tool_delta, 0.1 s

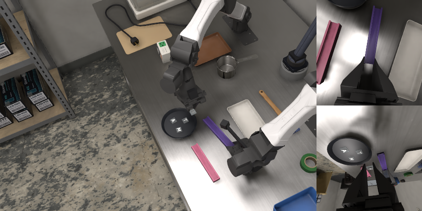R -27 1086 687, 18 89 -42, 91 1 41, 19. L 103 1140 554, -27 87 41, 84 1 54, 25. Camera 1154, -11 83 54, 99 13 0

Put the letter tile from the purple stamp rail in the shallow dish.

R488479508505507509496 L500500500500500500490
